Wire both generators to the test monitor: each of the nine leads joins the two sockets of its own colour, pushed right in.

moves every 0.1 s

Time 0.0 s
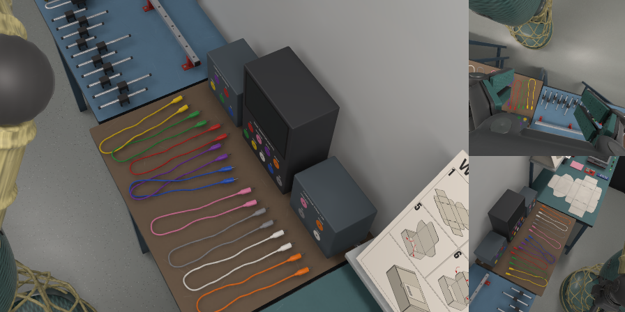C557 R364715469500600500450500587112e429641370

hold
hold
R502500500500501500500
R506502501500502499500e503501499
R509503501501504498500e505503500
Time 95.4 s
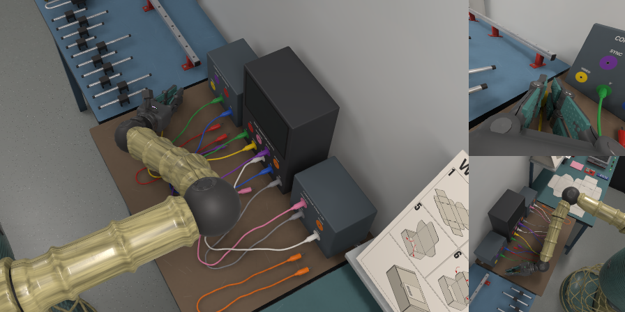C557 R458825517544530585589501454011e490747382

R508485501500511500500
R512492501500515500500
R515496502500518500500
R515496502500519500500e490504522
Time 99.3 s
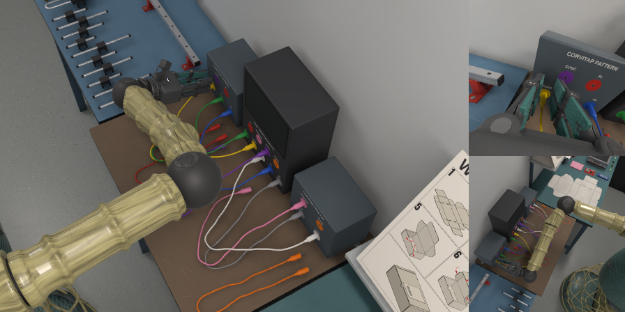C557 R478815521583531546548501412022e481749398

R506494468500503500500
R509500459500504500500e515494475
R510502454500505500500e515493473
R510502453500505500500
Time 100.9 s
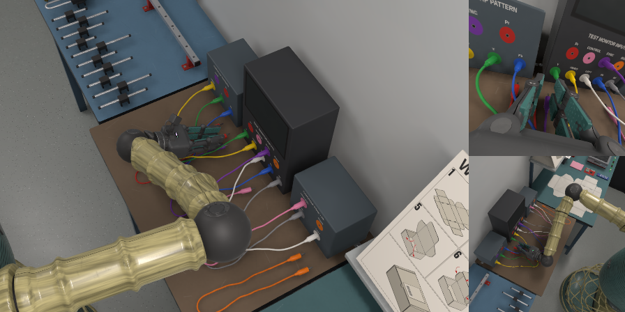C557 R487823477589531534536501407022e496750370

R504500491
R502500496
hold
hold
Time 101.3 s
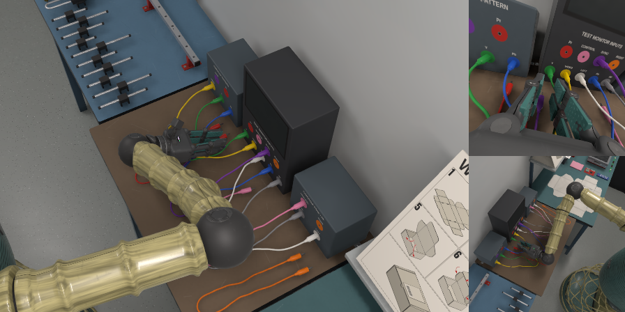C557 R489823475589531534536501407022e496749367

R498505500500501500500
R498509500500502500500
R498509502
R499506503
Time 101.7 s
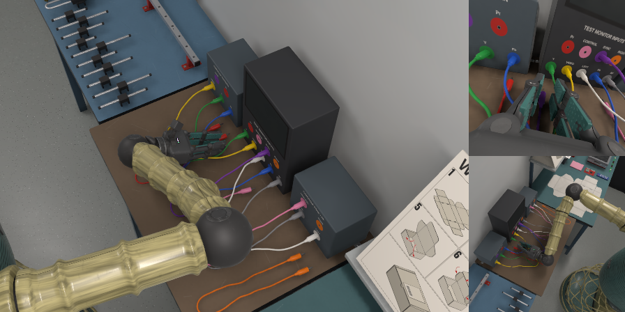C557 R488826475589531533534501406022e496752369

hold
hold
R500500500500500500478
hold
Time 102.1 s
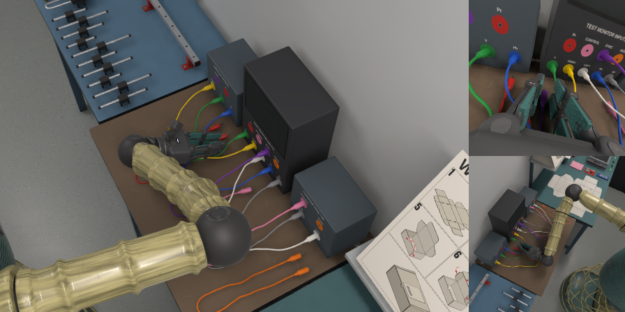C557 R488827475589531533534501406019e496752369

hold
hold
hold
hold
R499492501
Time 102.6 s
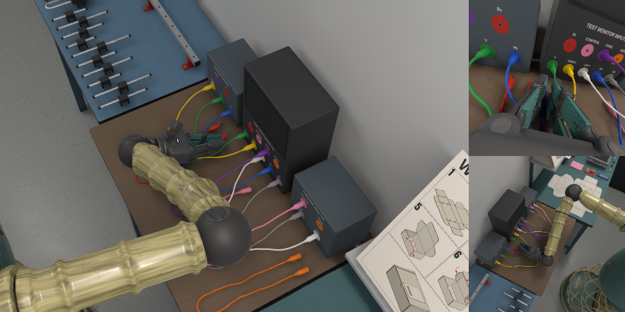C557 R488827475589531533534501406011e496752369

R498486503
R497489508
R495494514e496496512
R494489517500499500500e495492513
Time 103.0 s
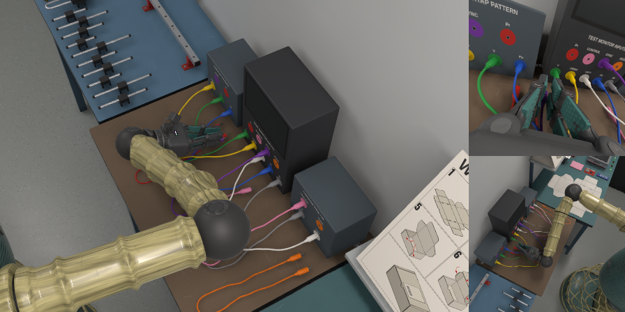C557 R486822480589531533534501406011e495750372

R493479520500498500500
R490476527500496500500
R487478537500495500500
R485481543500494500500
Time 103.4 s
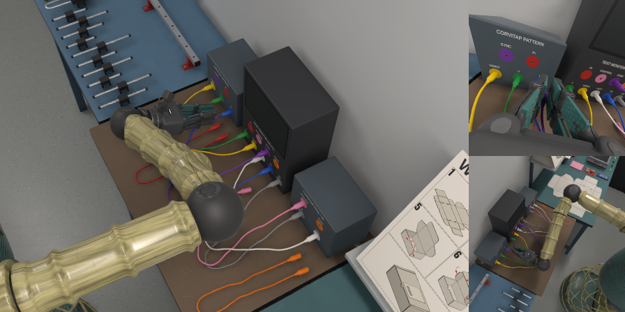C557 R482813493587532538540501408011e492745379

R485482543500494500500
R487483539500494500500
R489485534500495500500
R493489527501496500500
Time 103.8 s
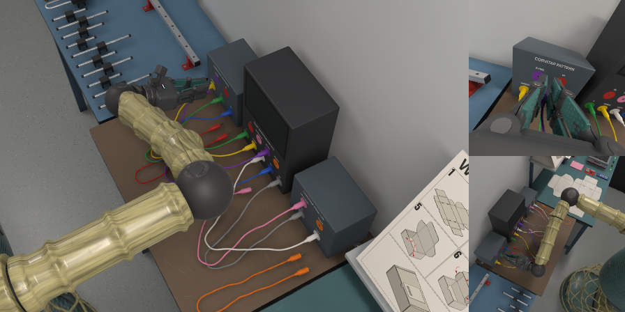C557 R477806509584532544546501411011e487742389

R497492520501497500500
R502496513
R506498507
hold
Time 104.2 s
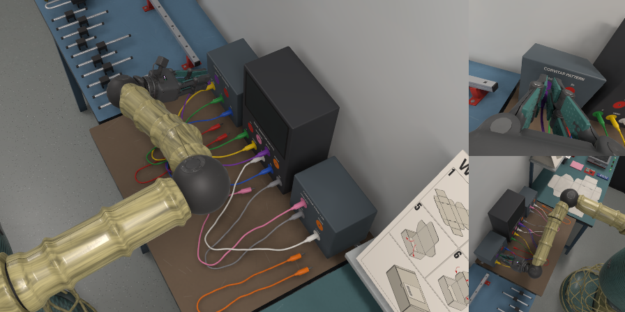C557 R478805514583531546548501412011e485742392

hold
hold
R503500502
R507501504499500499500
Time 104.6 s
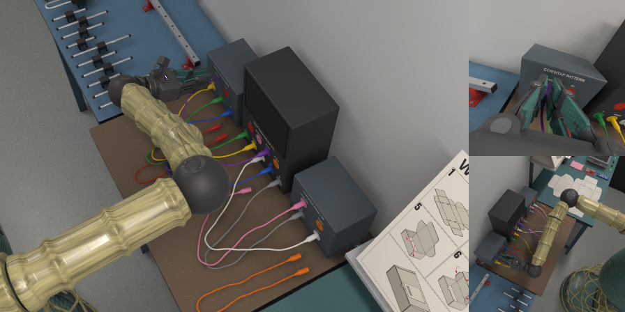C557 R479805515583531546548501412011e485742392

R510501505500500499500
R511500506501500499500
R512499506501500499500e498497503
R512499506501500498500e498496503
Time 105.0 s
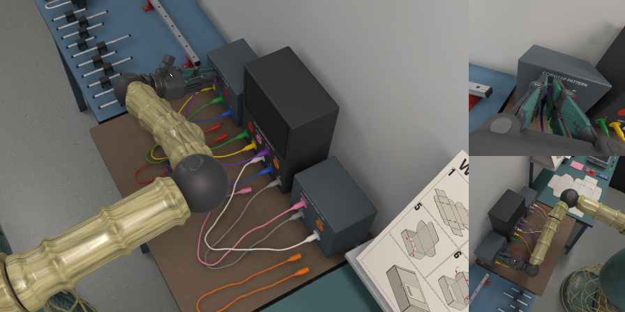C557 R482805517584531546548500412011e485741392

R511499506e500500500
R508499504
R504500502501500499500
R500500500501500500500
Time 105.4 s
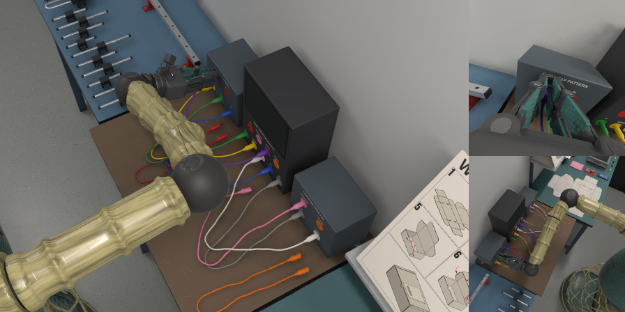C557 R482805517583531546548500412011e485741392

R499500499
R499499499500500500500
hold
hold
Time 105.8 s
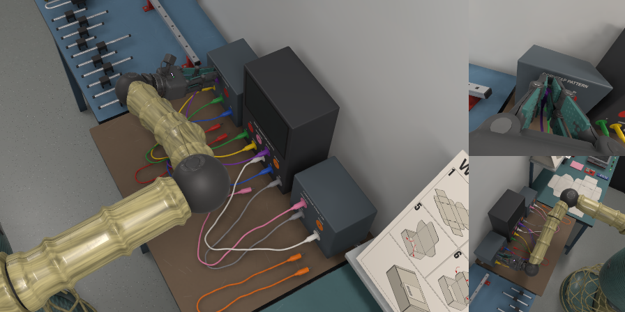C557 R482805517583531546548500412011e485741392

R499500499500500500511
hold
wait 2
R500500501
hold
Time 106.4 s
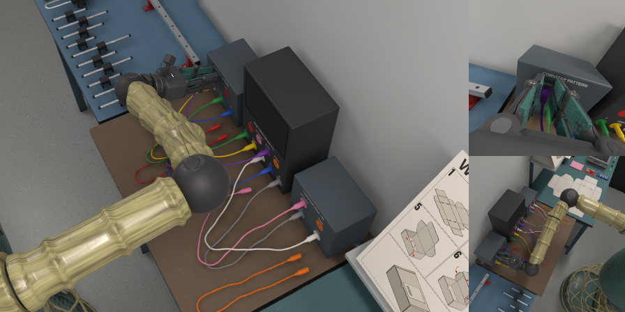C557 R482805517583531546548500412022e485741392

R500499500
hold
hold
R496491498
R494483493
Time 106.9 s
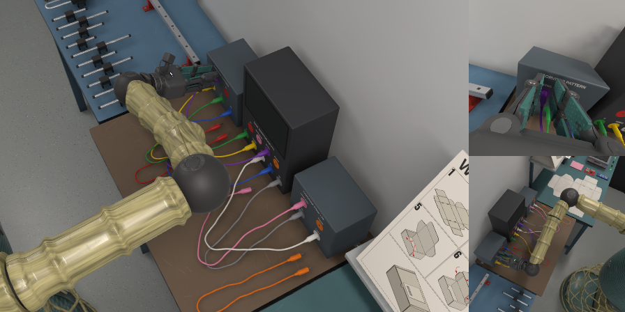C557 R482803516583531546548500412022e485740391

R500488479
R508500464500499500500
R513514457
R513523457500499500500
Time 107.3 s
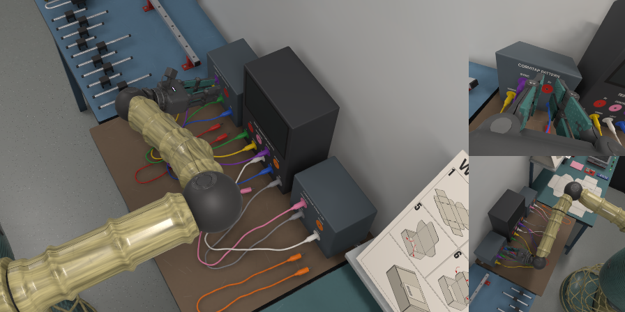C557 R484803503583531547549501413022e491738380

R511526461500498500500
R510523465
R508519470
R506515479
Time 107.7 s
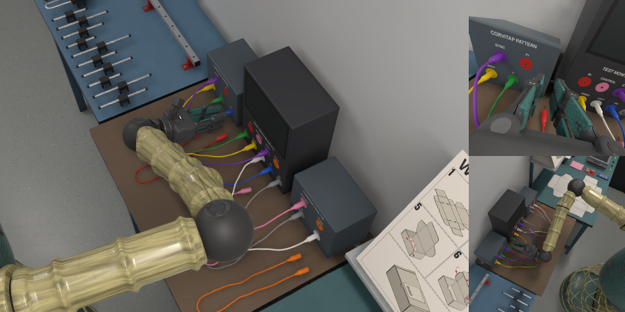C557 R489813486582531549551501414022e496742367

R503517489
R501520497e500509502
R500521500
R499518502500499500500
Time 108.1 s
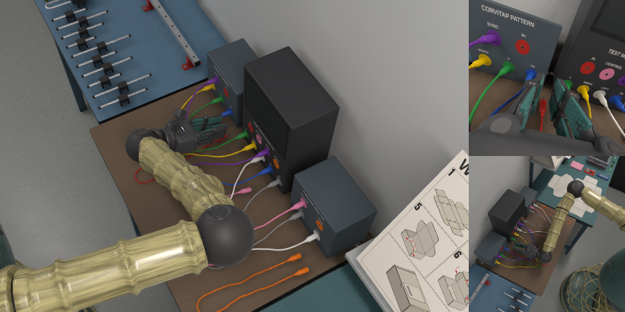C557 R489821485582531549551501414022e496746367

R495511507
R492503513
R490499516
R491499514
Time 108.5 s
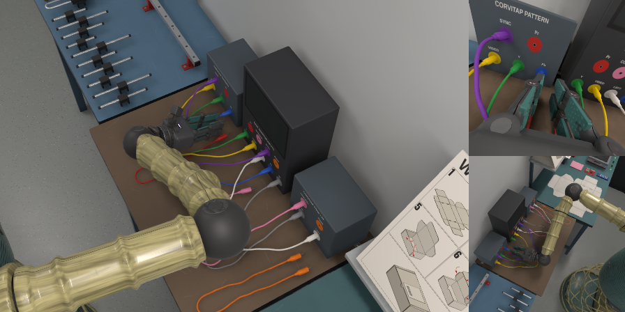C557 R486823490581531549552501414022e495749371

R493500510
R495500506
hold
hold
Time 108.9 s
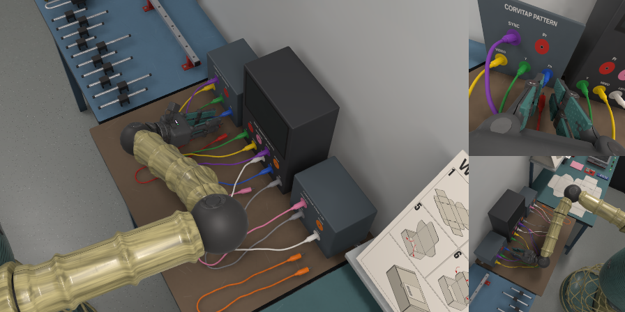C557 R485823492581531549552501414022e494749374

R500500501
hold
hold
R499504500
R499508499
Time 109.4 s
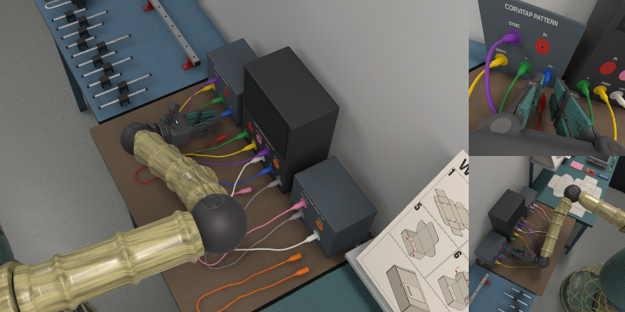C557 R484824493581531549552501414022e494750375

R498509499500499500500
R498506500
R499503500
hold
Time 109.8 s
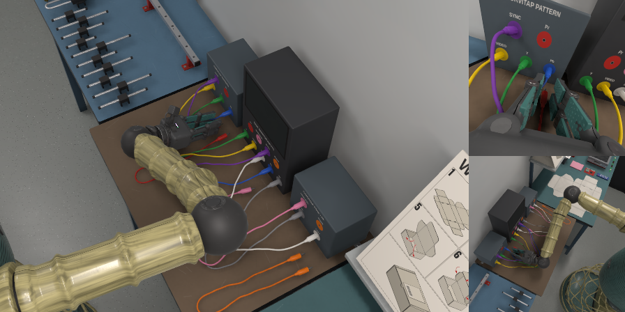C557 R484827492581531550552501415022e494751375

R499501500499499500478
hold
R498500500500500500500
hold
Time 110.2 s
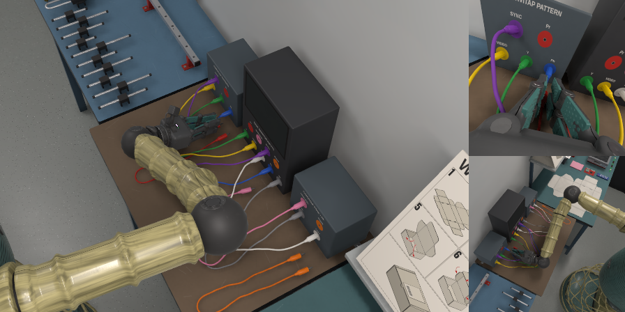C557 R484827493581531550553500415011e494751375

hold
R499500499
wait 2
R501492495
R502486489
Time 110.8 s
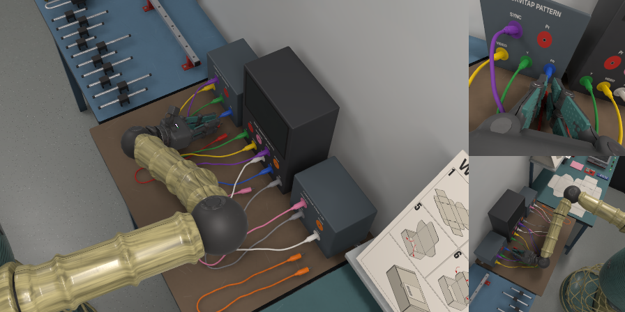C557 R484826492581531550553501415011e494751374

R505488482
R506493480
R503485494
R497472512500501500500e497482507
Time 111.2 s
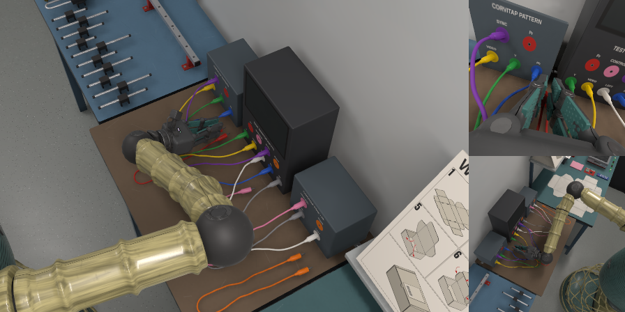C557 R486821486581531551553501415011e496747368

R492465526499502500500e492479520
R491467531499502500500e490483524
R494474529e490487522
R498482522501501500500
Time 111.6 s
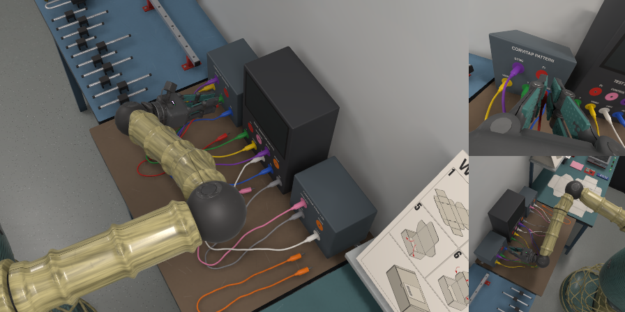C557 R483807498582532548551500414011e492739377

R503490514
R506495509
R504499504
hold
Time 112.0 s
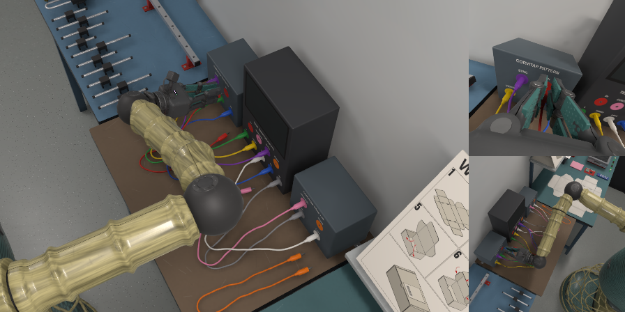C557 R485805502582531548550501413011e491738379

hold
hold
R503500502
R506500503
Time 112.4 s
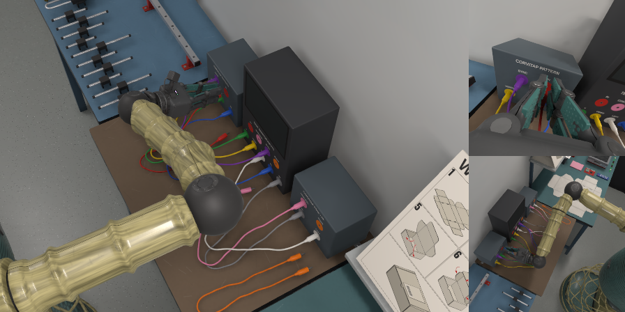C557 R485805502582531548550501414011e491738379

R506500504
R506500504
R508500505500500499500
R510500506
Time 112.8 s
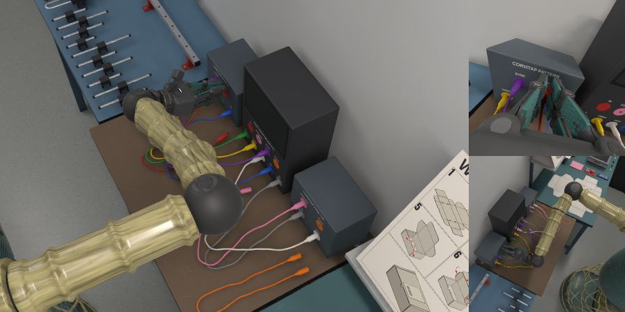C557 R488805504582531548550500413011e491739379

R511500506501499498500
R512500507
R509500506
R508500505
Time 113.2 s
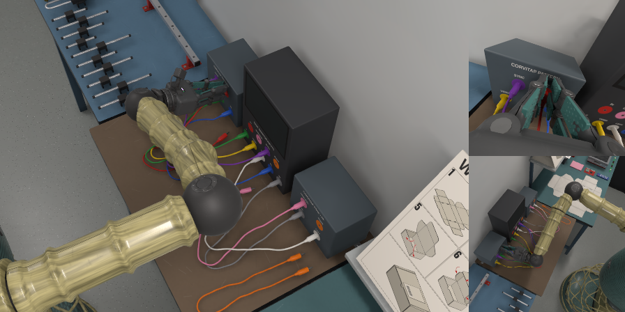C557 R489805505582531548551500414011e491739379

R504500503501500499500
R501500500501500500500
R500500500
hold
hold
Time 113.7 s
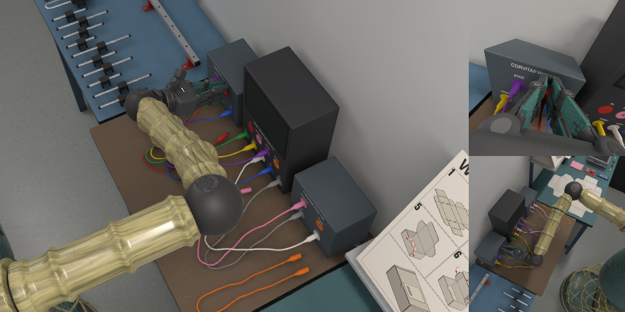C557 R489805505582531548551501414011e491739379

R500500500500500500511
hold
hold
hold
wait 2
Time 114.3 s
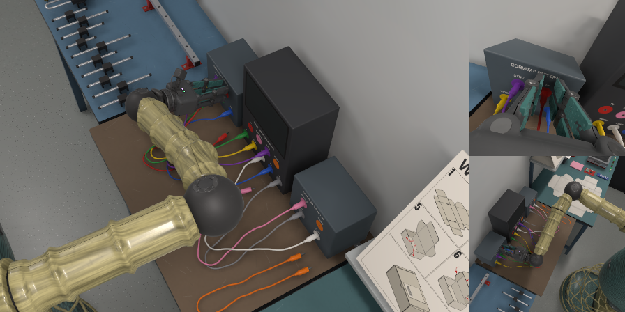C557 R490805504582531548551501414022e491739379

R496490497
R494482492500499500500
R497492477500493500500
R503512463500487500500
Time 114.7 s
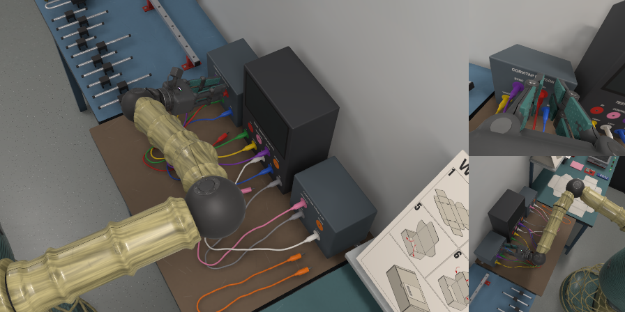C557 R488801500580531552554500416022e493735373

R507530460500486500500
R506541466500488500500
R502542476500491500500
R501535483500494500500
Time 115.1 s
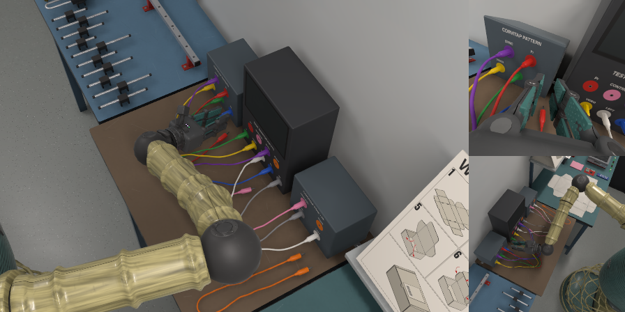C557 R490816486569531565568501427022e499742355

R501524490500497500500
R501516496
R500507500
hold
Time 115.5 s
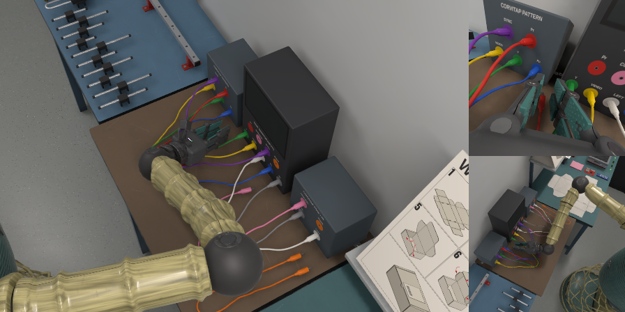C557 R490823483568531567570501429022e500746353

hold
hold
R500504500500498500500
R499508500
